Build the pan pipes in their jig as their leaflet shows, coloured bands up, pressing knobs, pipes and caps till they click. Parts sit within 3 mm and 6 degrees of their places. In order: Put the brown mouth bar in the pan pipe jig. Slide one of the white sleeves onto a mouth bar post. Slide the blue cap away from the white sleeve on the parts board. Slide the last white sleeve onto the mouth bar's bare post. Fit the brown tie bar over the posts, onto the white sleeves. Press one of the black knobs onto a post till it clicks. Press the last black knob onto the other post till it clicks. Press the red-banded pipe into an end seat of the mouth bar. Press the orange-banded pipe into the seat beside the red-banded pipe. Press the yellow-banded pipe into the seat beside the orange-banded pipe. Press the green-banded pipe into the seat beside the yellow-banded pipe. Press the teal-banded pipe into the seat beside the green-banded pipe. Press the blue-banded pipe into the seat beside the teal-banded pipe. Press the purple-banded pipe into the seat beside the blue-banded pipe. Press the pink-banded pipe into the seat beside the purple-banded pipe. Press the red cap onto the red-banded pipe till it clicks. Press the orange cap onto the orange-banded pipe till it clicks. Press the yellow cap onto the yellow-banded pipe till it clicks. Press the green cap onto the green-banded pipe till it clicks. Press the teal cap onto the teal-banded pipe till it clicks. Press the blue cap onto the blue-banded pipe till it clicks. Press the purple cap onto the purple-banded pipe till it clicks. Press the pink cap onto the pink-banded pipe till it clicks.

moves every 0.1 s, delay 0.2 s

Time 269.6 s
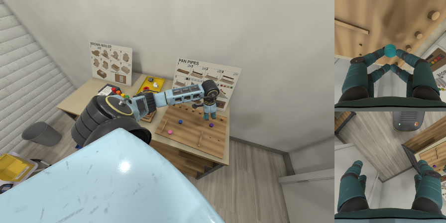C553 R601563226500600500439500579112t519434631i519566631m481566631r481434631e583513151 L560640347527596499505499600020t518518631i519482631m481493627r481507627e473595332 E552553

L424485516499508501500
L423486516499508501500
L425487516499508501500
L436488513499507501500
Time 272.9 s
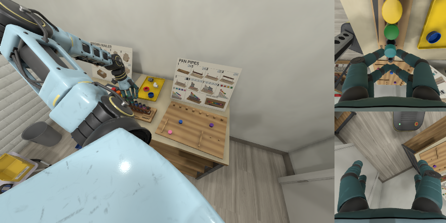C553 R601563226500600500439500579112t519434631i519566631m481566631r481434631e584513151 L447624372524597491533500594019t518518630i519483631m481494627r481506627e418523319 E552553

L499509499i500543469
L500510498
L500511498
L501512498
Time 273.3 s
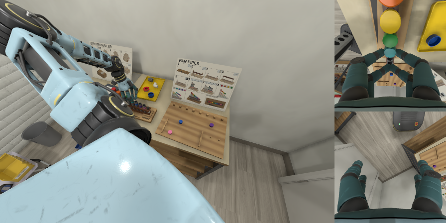C553 R601563226500600500439500579112t519434631i519566631m481566631r481434631e584513151 L446627372524597491533500594018t518516630i519483631m481495627r481505626e418525320 E552553

L501512499
L500510498
Lt501471484i500542471
L500509499
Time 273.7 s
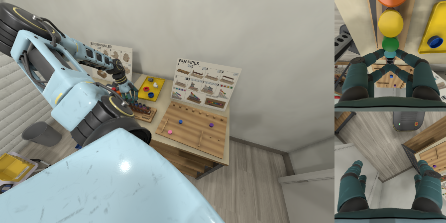C553 R601564226500600500439500579112t519434631i519566631m481566631r481434631e583513152 L446631373524597492533500594017t518517630i519483630m481495627r481505626e419526323 E552553

hold
hold
L500505499t500477490i500534481m500523485r500477485
L499502499t500492498i500513496m500508496r500492496
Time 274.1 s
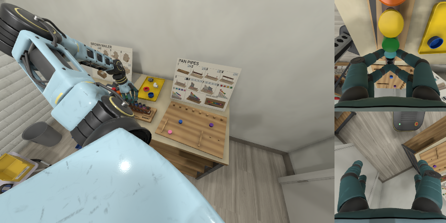C553 R601564226500600500439500579112t519434631i519566631m481566631r481434631e583513152 L445631373523597492533500594017t519517630i519483630m481495627r481505626e419526323 E552553

L499500500t500501500i500499500m500499500r500501500
L499499499t500503500i500497500m500497500r500503500
L500498499t500504500i500495500m500495500r500505500
L500496499t500510500i500490500m500485502r500515502
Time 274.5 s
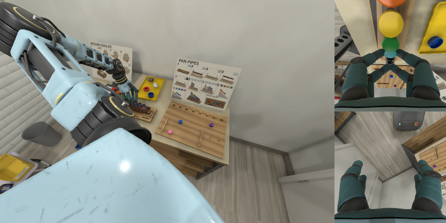C553 R601563226500600500439500579112t519434631i519566631m481566631r481434631e583513152 L445630372523597492533500594022t518519630i519481631m481493627r481507627e419526322 E552553

L500489499t500510500m500483503r500517503
L502483498t500505500i500495500m500485503r500515503
L510483495t500500501m500490502r500509502
L522489492r500505501
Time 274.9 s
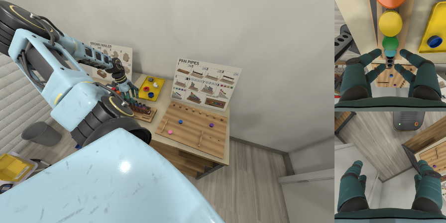C553 R601563226500600500439500579112t519434631i519566631m481566631r481434631e584512151 L446627372524597491533500594040t518529630i519472631m481478630r481522630e419524320 E552553

L539499486r500503501
L553508482
L563515479
L568518478e514512522
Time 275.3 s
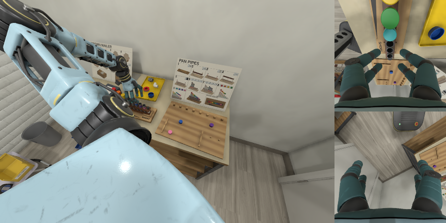C553 R601563226500600500439500579112t519434631i519566631m481566631r481434631e584512152 L455626369524597492533500594039t518527631i519472631m481473631r481526631e420522320 E552553

L569521477
L569522477
L568523476
L569524476500501499500
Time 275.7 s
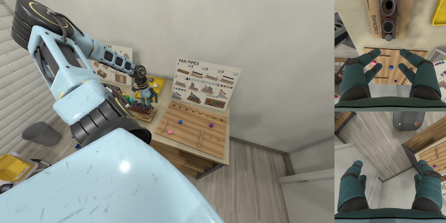C553 R601564226500600500439500579112t519434631i519566631m481566631r481434631e583513151 L479633362523597491533501594039t518527631i519472631m481473631r481527631e425525328 E552553

L569525476
L567525478501500498500
L563524481e510608498
L558522484502498499500e522598492
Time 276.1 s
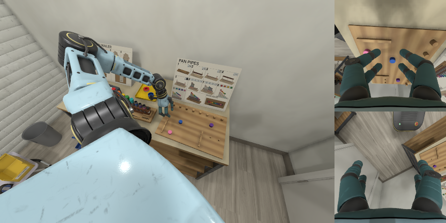C553 R601564226500600500439500579112t519434631i519566631m481566631r481434631e583513151 L503642353523597490535502594039t518527631i519472631m481473631r481527631e430542337 E552553

L548517486
L535512488
L519507492
hold
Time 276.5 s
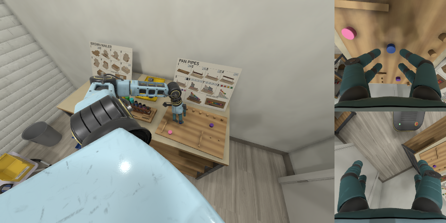C553 R601564226500600500439500579112t519434631i519566631m481566631r481434631e583513151 L522649348524597491533501594039t518527631i519472631m481473631r481527631e435576336 E552553

hold
hold
hold
hold
